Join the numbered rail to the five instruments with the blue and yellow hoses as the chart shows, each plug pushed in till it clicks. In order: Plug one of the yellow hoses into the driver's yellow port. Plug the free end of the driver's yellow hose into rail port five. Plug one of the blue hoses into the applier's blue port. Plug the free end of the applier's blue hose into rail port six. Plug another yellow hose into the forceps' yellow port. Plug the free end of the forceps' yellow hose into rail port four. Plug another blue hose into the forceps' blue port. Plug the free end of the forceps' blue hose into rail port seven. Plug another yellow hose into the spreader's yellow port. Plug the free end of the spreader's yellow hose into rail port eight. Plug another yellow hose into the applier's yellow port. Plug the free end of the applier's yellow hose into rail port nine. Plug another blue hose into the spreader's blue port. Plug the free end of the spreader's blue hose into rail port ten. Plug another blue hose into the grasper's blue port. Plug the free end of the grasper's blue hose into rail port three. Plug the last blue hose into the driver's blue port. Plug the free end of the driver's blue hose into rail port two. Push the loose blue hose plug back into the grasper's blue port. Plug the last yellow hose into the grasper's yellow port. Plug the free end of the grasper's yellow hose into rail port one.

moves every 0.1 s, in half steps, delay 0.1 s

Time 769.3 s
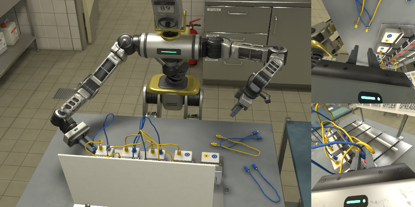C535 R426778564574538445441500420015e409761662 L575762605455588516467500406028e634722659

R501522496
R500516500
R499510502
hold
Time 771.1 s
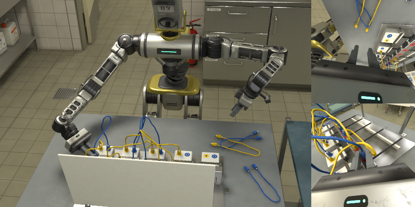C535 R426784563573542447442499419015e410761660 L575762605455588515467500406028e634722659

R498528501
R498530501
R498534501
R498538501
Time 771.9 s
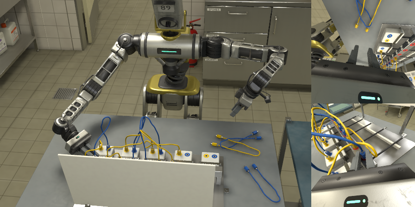C535 R426785564574540446442498419015e411762660 L576762605455588515467500406028e634722659

hold
hold
hold
hold
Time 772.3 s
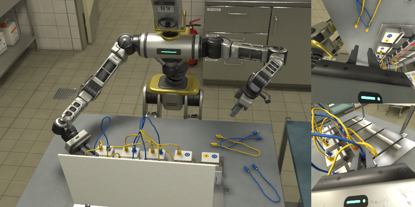C535 R426785564574540446442499419015e411762660 L575762605455588516467500406028e633722659

hold
R499508498
R497512497
hold
hold
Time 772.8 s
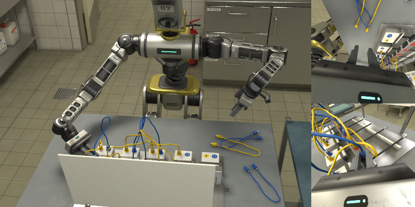C535 R426785564575539446442499418015e411761660 L575762605455588515467500406028e634722659

R499508498 L504510486499506498500
R499506498501502502513 L507520473495516497500
L513534452491530494500
R496504499 L521548433488540489500
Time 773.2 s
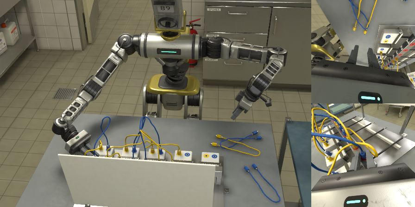C535 R426786563574540446442499419028e411762660 L577766599460590518455497411028e631722654

R491496504 L525560418487550486500
R480488513 L530566409487558486500
R464476526 L531568405489560487500
R452464535 L529566404491558487500
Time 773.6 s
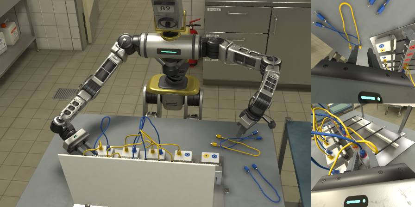C535 R421783566574540446441499419028e408761663 L583780579477594523423496437028e617726636

R449454536 L525558420492548490500
R452450535 L521550433494536492500
R452446535 L518544445495528495500
R447434538 L513540456497520495500
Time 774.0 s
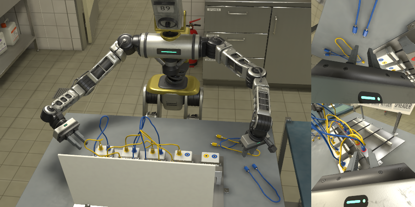C535 R412774573574541446441499419028e402759668 L588790566488596525408499460028e602729625

R444428539502500499500 L508536471497512495500
R447430538509502496500 L503528488497506497500
R454436534518506492500 L502518499
R466442526534512488500 L502512501
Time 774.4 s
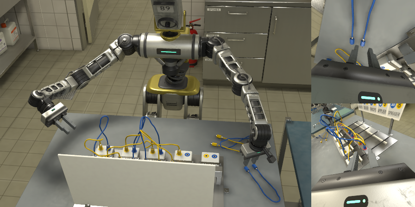C535 R399757583574542447439506421028e394750672 L589797561492597524405500468028e587733619

R476452523545516485500 L500508500
R484462521554522483500
R496472522558524484500
R509480527560526484500
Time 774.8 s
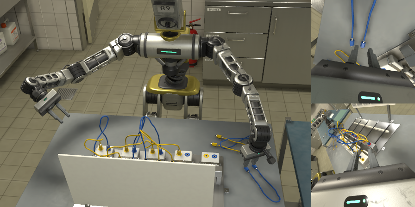C535 R395748588572553455432542441028e392741671 L589798561492597524405500468028e587734619

R518490534560530484500
R525498539559532486500e490506524
R528502542559532488500
R530504543559534488500
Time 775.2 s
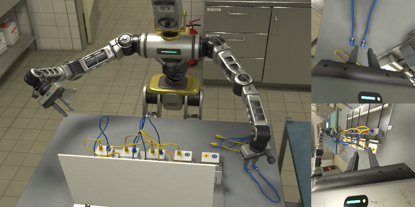C535 R400747596568564465428567483028e389741676 L589798561492597524405500468028e587734619

R530504543558536490500
R530504543556538492500
R530504543555540494500
R530502543555540496500
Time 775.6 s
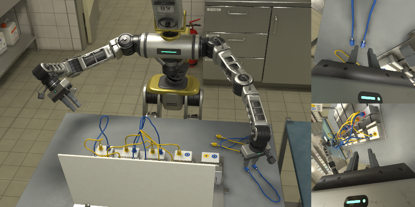C535 R407748606564573475435568534028e387740682 L589798561492597524405500468028e587734619

R528504542554540498500
R527508540552542499500
R527514540551544501500
R523522539551546503500
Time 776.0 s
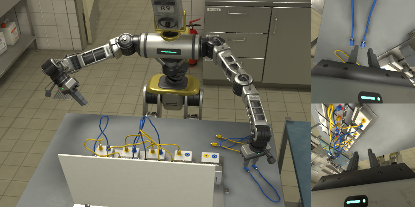C535 R413749614559580485451550571028e385738685 L589798561492597524405500468028e587734619

R520528536548546504500
R518532536547546508500
R518536536543544509500
R516536535535536507500
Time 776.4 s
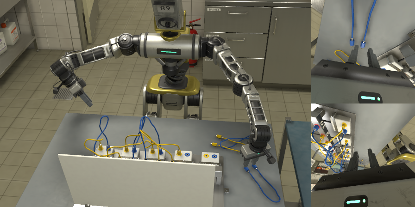C535 R418757623550586497483513598028e384737691 L589798561492597524405500468028e587734619

R515532531526526505500
R513522522514516502500
R509514515506506502500
R502506507502502501500
